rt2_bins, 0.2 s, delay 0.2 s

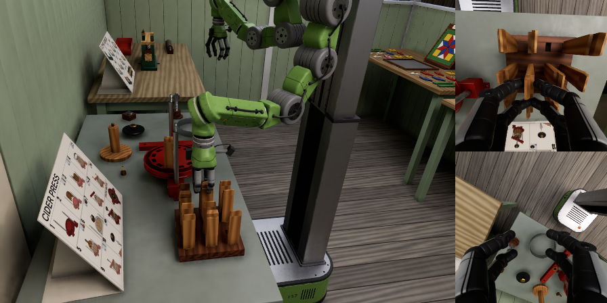R 258 -530 332, 0 0 -100, -53 85 0, 50, tips 18 -33 147, 18 33 147, -18 33 146, -18 -32 146. L 457 369 162, 0 0 -100, 0 100 0, 8, tips 18 9 146, 18 -15 146, -18 -5 145, -18 5 145. Base. Camera 591 1223 765, -20 -85 -48, -98 20 6

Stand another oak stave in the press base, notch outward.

0 128 128 128 128 128 128 154 128 128 128 128 128 128 128 128 128 128 128 128 135 116 168 128 127 114 255 128 128 128 128 128 128 128 128 128 128 128 128 128 128 128
